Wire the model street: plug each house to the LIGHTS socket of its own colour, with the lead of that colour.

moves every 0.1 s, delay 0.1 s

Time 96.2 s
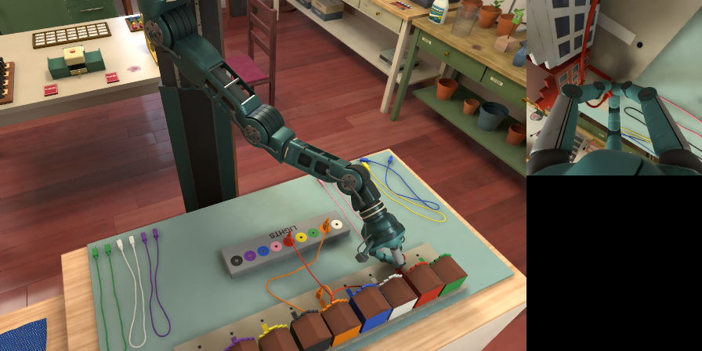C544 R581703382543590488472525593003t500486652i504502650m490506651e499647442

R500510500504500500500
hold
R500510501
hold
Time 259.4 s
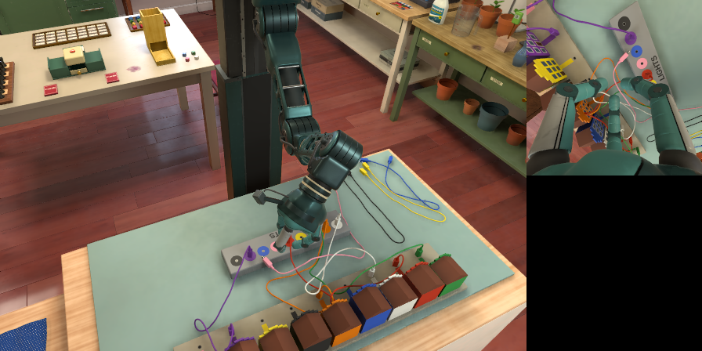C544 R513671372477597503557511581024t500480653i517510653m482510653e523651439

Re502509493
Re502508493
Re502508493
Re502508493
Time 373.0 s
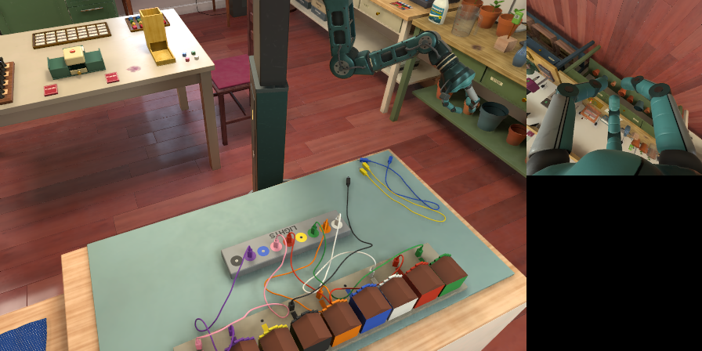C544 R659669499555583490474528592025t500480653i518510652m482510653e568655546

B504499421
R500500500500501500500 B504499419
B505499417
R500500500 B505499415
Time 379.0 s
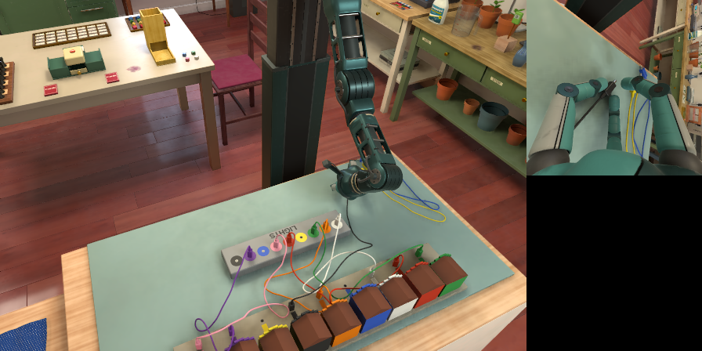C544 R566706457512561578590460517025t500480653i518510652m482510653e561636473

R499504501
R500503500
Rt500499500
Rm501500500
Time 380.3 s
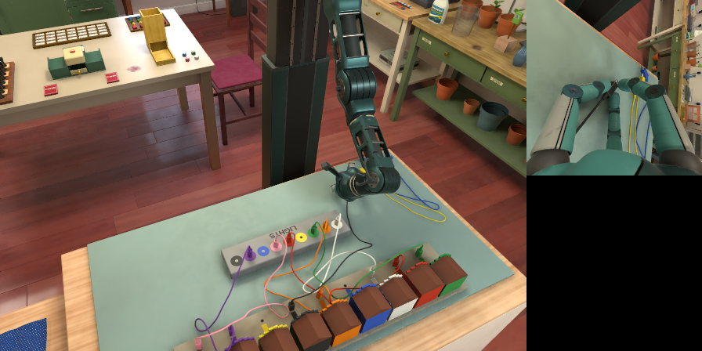C544 R565708457513560579590460516013t500485653i513508653m487507654e561633471

Ri495497500
Ri495497500
Ri495497500
Rt500503498i497498497m506497497
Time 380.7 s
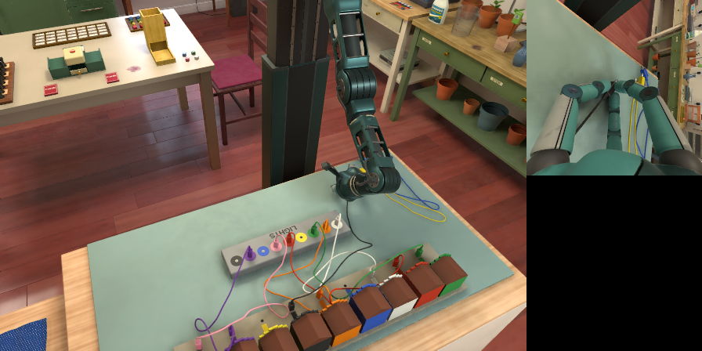C544 R565708457513560579590460516009t500485652i507504653m487508653e561633471

Rt500506497i494496495m510494495
R500500500t500509496i492495493m513493493
R500495498501499500500t500506498i497498498m508495496
R500488495501498499500
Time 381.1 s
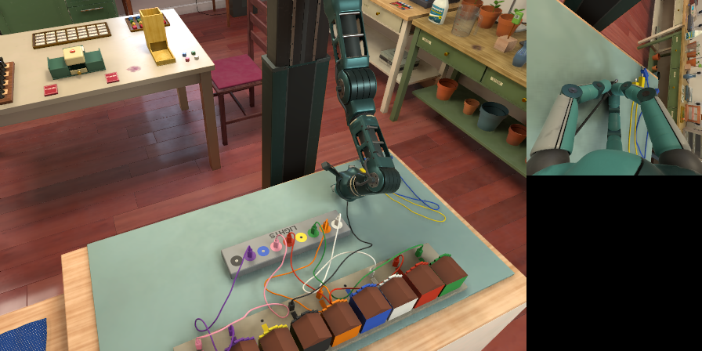C544 R565708457513561579590460516004t500486652i503502650m488507652e561634471

R500479488499496499500i499499500
R499472481497495500500t500506497
R499467470494495501500
R498465460491496501500
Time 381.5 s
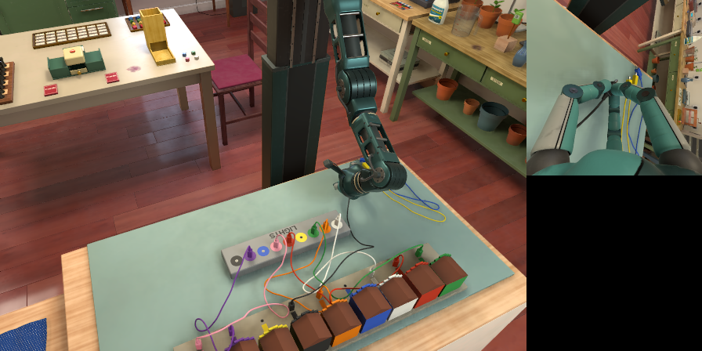C544 R565700452510562578589459521004t500486652i503501650m488507653e561634471

R497464455489497501500
R496465454487498501500
R495466455484499501500
R492466456482501502500
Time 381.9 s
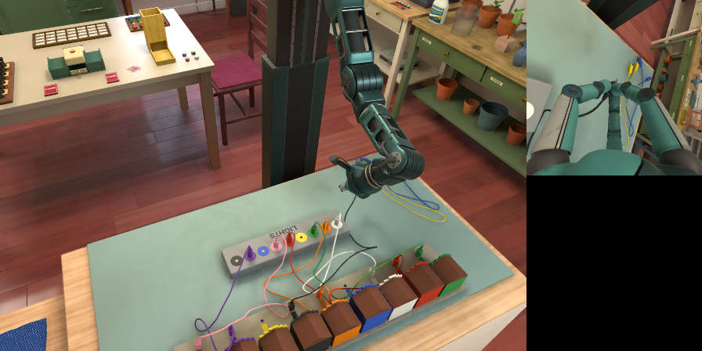C544 R564685434505573568588465531004t500486652i502501650m488507653e562626464

R488470457481503502500
R485474457481503501500
R479482457481503501500i499499499m508494495
R473488457480503502500i500499499m508494495
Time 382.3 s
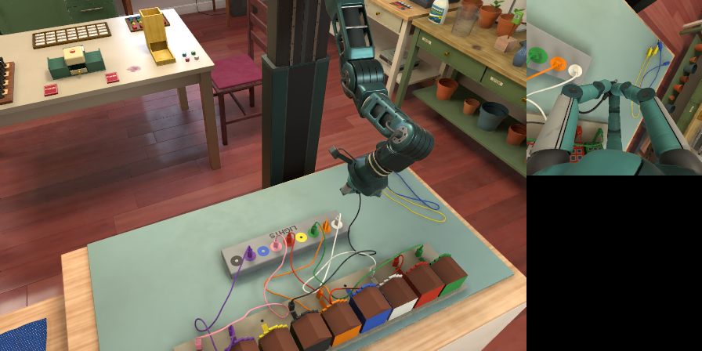C544 R560673415505589546590476537004t500486652i502501650m488507653e560621460

R466493459481503502500t500507497i499499499m508494495
R461496462481503502500i498498499m509493495
R456499467482502503500i499498499m508494495
R452500471482501503500i498498499m509493495
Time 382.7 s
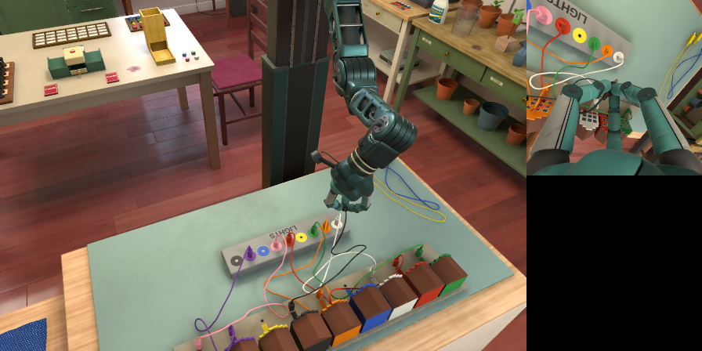C544 R546669396505598519592488538004t500486652i503502650m488507653e554619457

R449500476483501503500t500508496i497497498m510492494
R447500479484501503500t500509496i497497498m511492494
R446500482484500503500i497497498m510492494
R446500484484499503500i497497498m510492494
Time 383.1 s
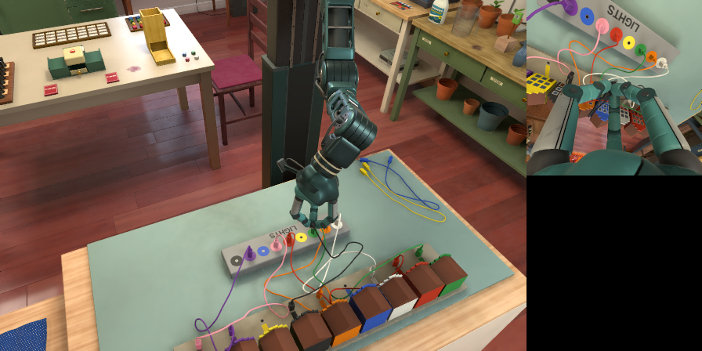C544 R525669385501600495593501538003t500486652i502501650m488507653e544622459

R445501487485499503500i497497498m510492494
R445502492485499502500i497497498m510491494
R445504502486500502500i498497498m510491494
R447508512486500502500i498497498m510491494
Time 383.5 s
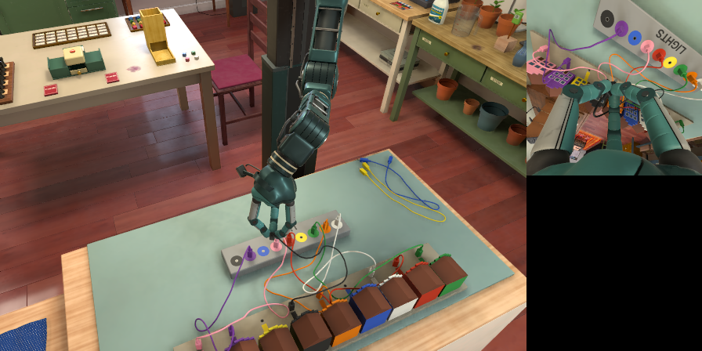C544 R502670378498596474592512537003t500486652i502501650m488507653e533626464

R458521517486499503500t500508496i499498499m509492494
R471535519486499503500t500507497i501499500m508493495
R486544514487500502500i501499500m508493495
R496544507489500502500i501499500m507493495
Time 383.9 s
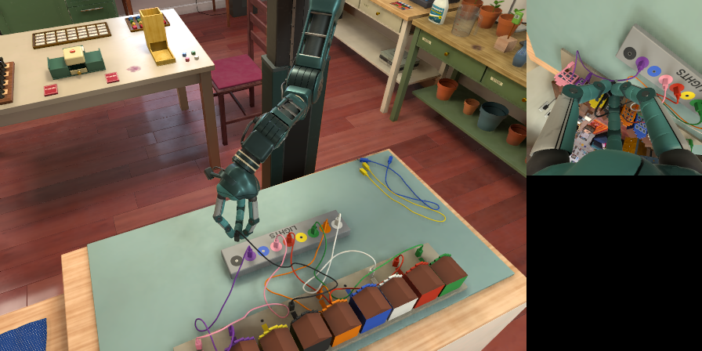C544 R483678383496589455591522535003t500486652i503501650m488507653e527636476

R501536503492500501500t500507496i500499500m508493495
R502525501495500501500i501499500m507493495
R501515500i501499500m507493495
R500509500t500507497i501499500m507493496
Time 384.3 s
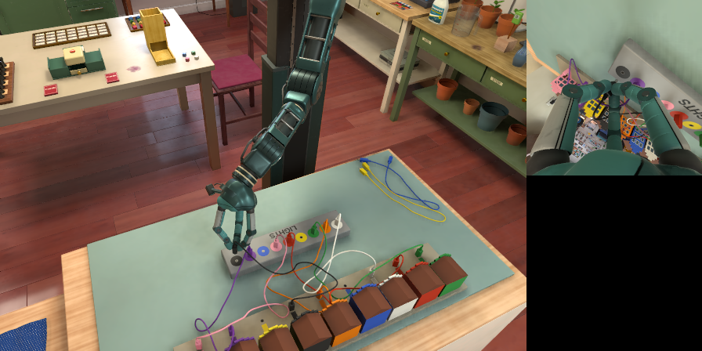C544 R483693385495583445591527532004t500486652i503502650m488507653e528641483

Rt500505498i497498498
hold
hold
hold
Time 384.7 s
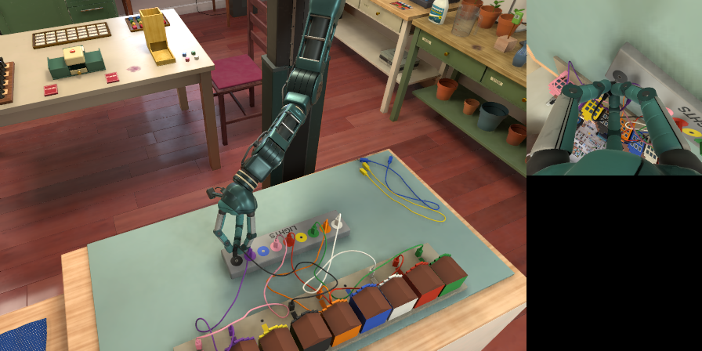C544 R483695385494583444591528532004t500486652i503501649m488507653e528641483

R501502500501500499500t500507497i496498498m510494495
R501504500502499499500t500509496i493496496m513493493
R501505500503499499500m513492492
R501505500503499499500t500510495
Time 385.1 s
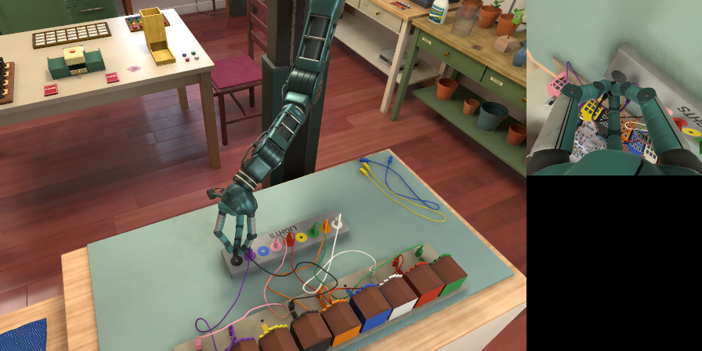C544 R483696385495584445591526533003t500486652i502501649m489507653e527640482

R501506500502500499500
R500506500
R501504500
R502503500
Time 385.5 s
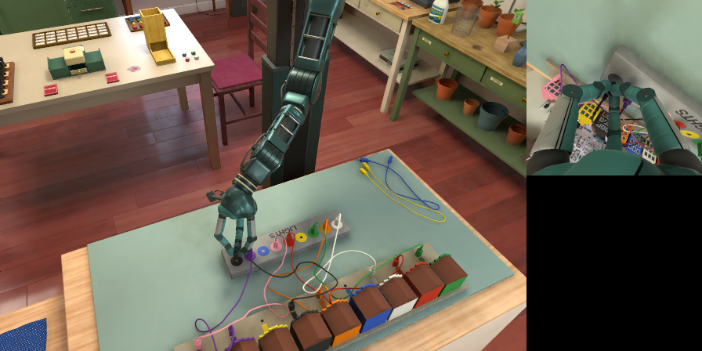C544 R483698385497585448591524534002t500486652i502501649m489507652e527639480

R500503500t500511495i492495494m515491491
R497503501t500512494i490494493m517490490
R499503500t500514493i489494491m518489488
R502503499i489494492
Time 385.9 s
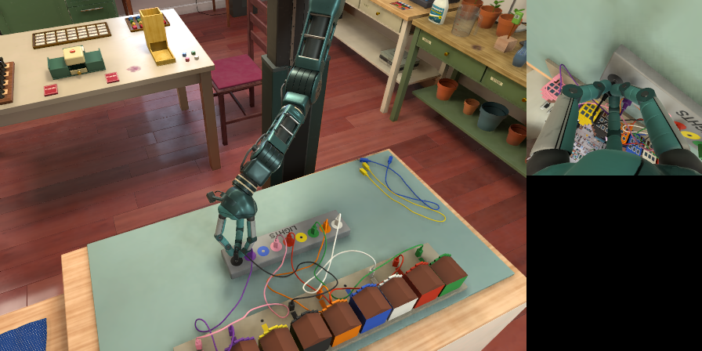C544 R483699385497585447591525534002t500486652i501501649m489506652e527639480

R501503499
R499504499
R499505499
R500506499
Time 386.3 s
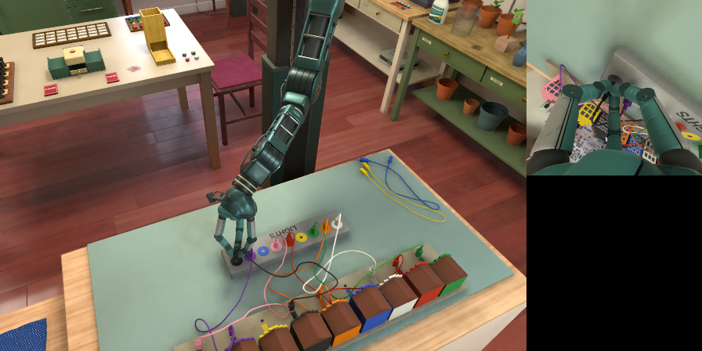C544 R483699385496585447591525534001t500486652i501500649m489506652e526639480

hold
hold
R500508499500500500500t500516492i487492490m521488486
R500511499499500500500t500519490i484491487m524486483
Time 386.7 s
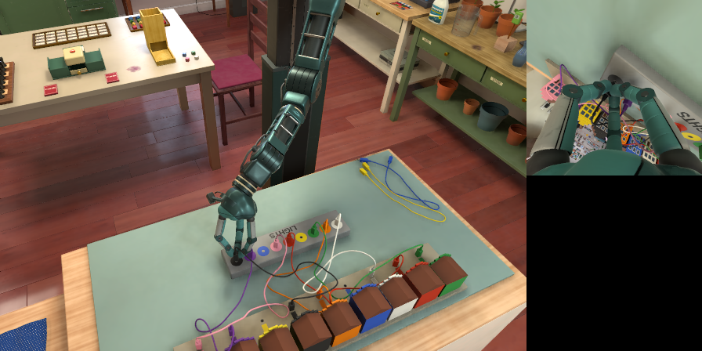C544 R483699385496585447591525534001t500486652i501500649m489506652e526638479

R500513500498500500500t500519489i483490486m525486482
R500515500
R499515499502500497500t500519489
R498512497504500495500
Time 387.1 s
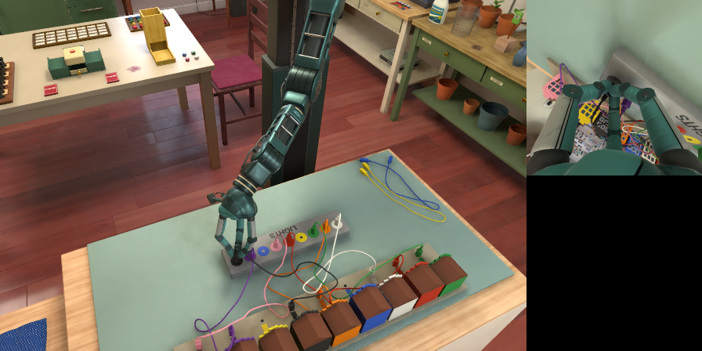C544 R483700385496583444591526533001t500487652i500500648m489506652e526639480

R499512496506500498500
R501512496507500503500
R502513497504500506500
R502512498500500506500
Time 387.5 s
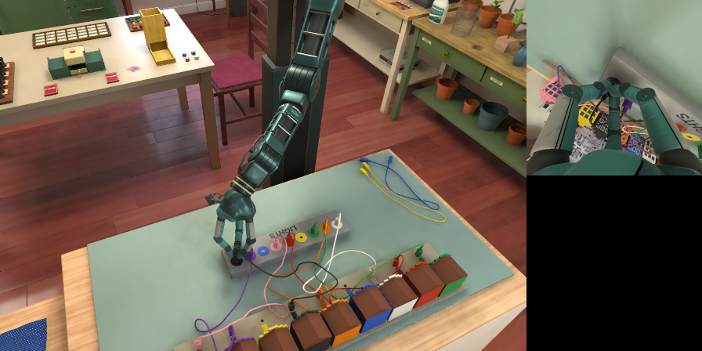C544 R483700385498586448591523534001t500487652i500500648m489506652e525636477

R501511499499500502500
R499511499500500497500
R499511499501500496500
hold
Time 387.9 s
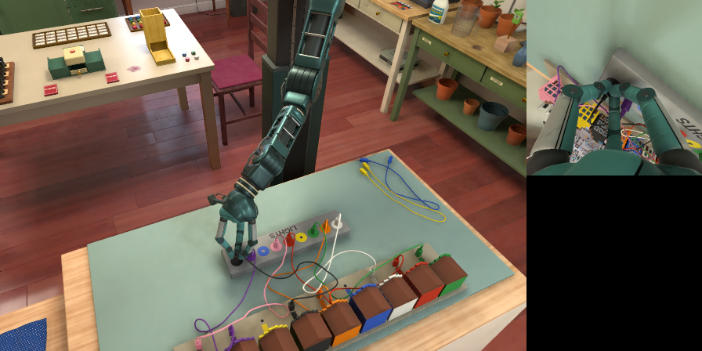C544 R483701385495585447590526534001t500487651i501500648m489506652e526637478

hold
R500504499
R500498499
R500498499
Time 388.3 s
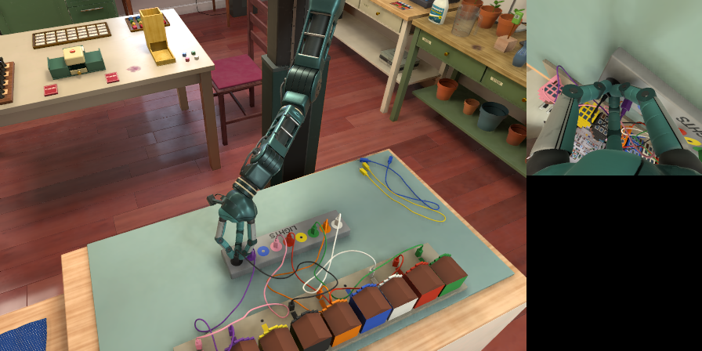C544 R483701385497585447591525534001t500487651i501500648m489506652e526638478

R500498500
hold
Rt500517491i486492489m522487485
Rt500518490i484491487m524486483
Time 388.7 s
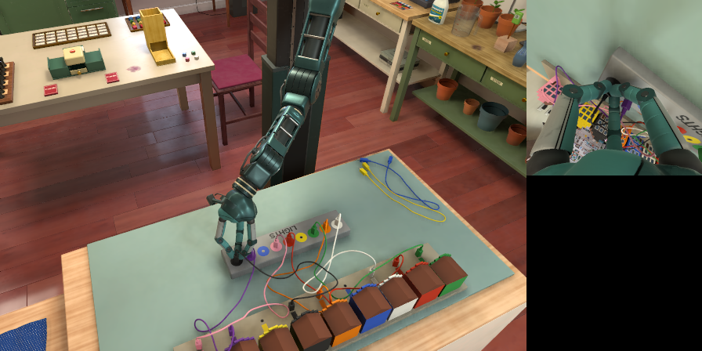C544 R483701385497585448591524534001t500487651i500500648m489506652e526638479

Ri485491488
R500499500t500510495i495497495m514492491
Rt500499499i509505502m500500498
Rt500493501i517510504m494504500
R500498500i519511505m493504500
R501497500t500494501i511507503m493504501
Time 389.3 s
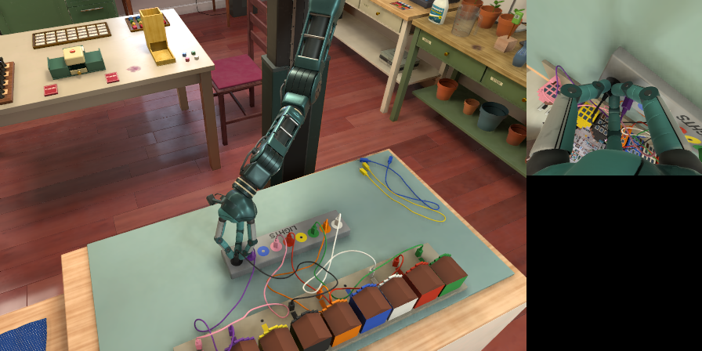C544 R483701385497585448591524534009t500484652i507504649m487507652e526638479

R501497501t500498500m495503501
Rm496502501
R500499500
Rm499501500
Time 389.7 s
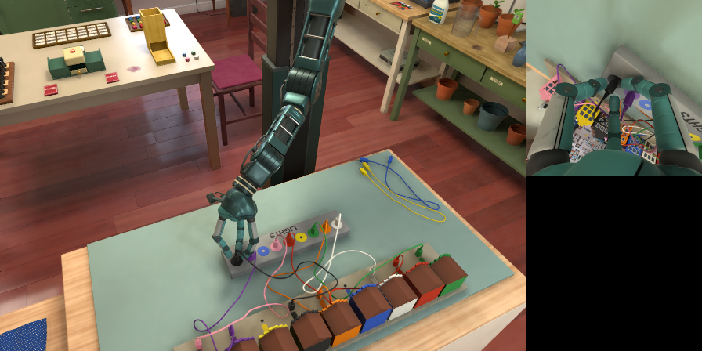C544 R483699384497585448591525534026t500479652i518510652m481511652e527639480

hold
hold
R500491503501500500500m501500500
R500480505503500500500
R500467506507498501500m502499500
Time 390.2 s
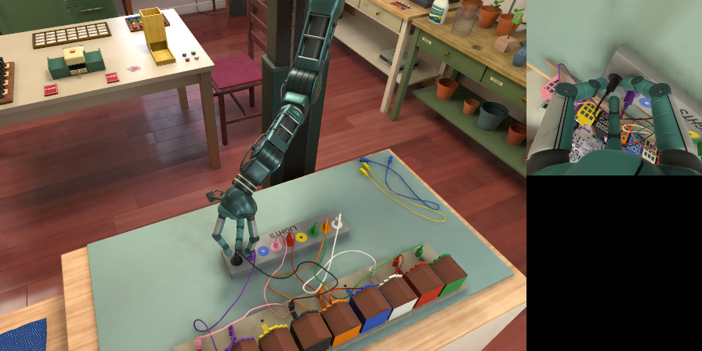C544 R483697385497586449591524534026t500479652i518510652m480511652e527639480

R501457507511496503500
R505450509514494503500
R509450513516493503500
R519460521516493503500
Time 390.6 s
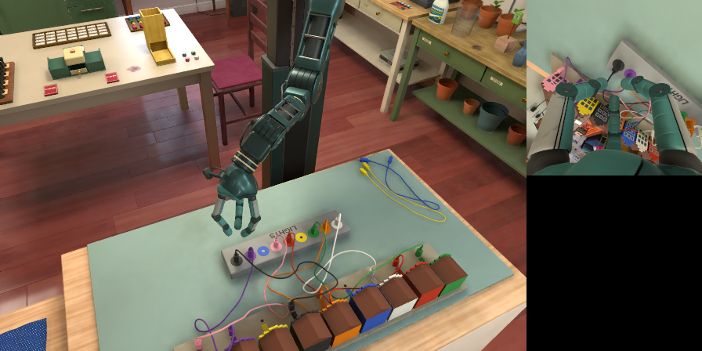C544 R484679389496593463587521544025t500479652i518510652m482510652e527639479

R530472529515493503500
R539488534515494503500
R544499534516494503500
R545507532516494503500
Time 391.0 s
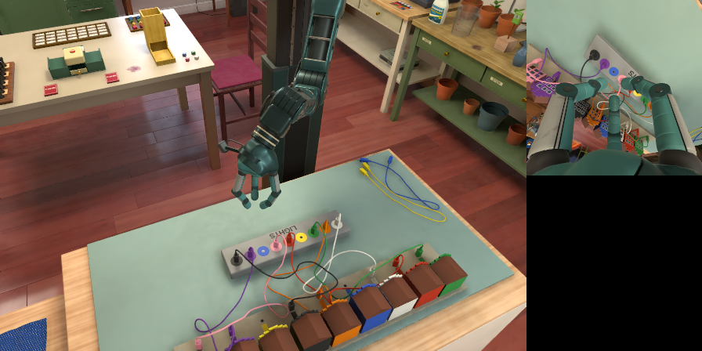C544 R497669402494598483582515556025t500479652i518510652m482510652e532640479

R546511530515494503500
R546514529515494504500
R546514528515494504500
R547515528515494503500
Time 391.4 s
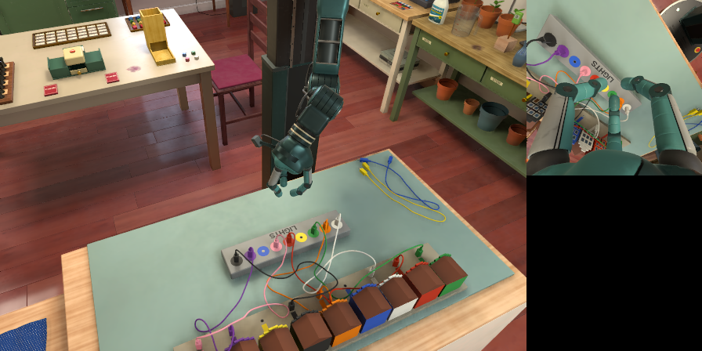C544 R516674415488599503576507565025t500479652i518510652m482510652e541645484

R547515527515494503500
R547515526515494503500
R547515526514494503500
R547516526514494503500
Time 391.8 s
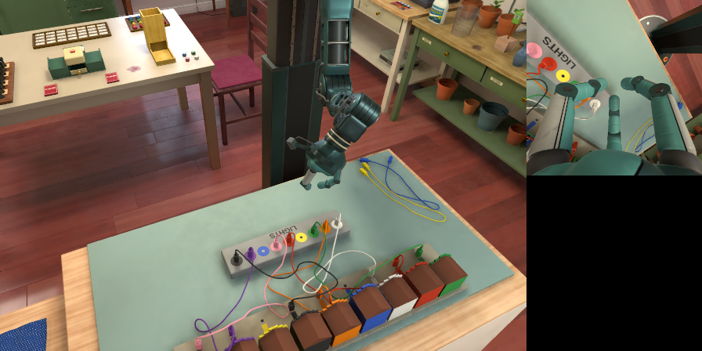C544 R535680428482596522569496572025t500479652i518510652m482510652e551647488

R546516527515494503500
R547515526514494502500
R547515526514494502500
R547516526514494503500
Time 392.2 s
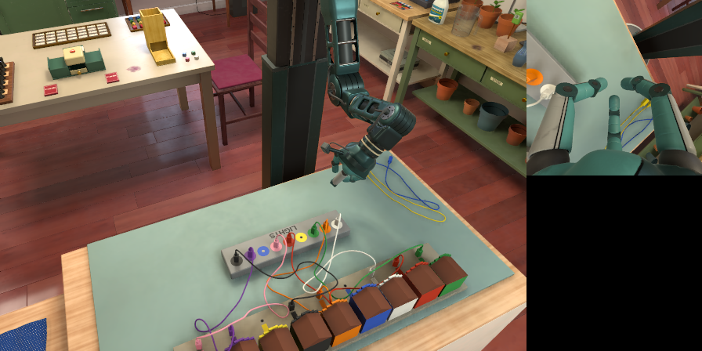C544 R555686440475588539563484576025t500479652i518510652m482510652e559648491

R546516526514495503500
R546516527514495503500
R545516527513495502500
R540517526512495502500
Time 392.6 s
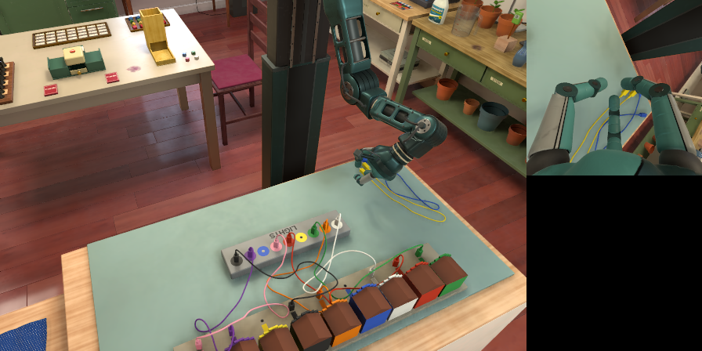C544 R574693452466577554558472577025t500479652i518510652m482510652e569646491

R533518523510496502500
R519517517507497501500
R506516511504498500500
R499512507
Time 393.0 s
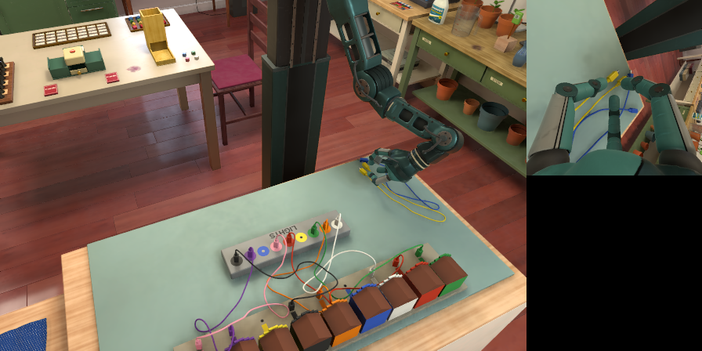C544 R585700461460568561554464576025t500479652i518510652m482510652e577642490

R498508504
hold
hold
R500500500
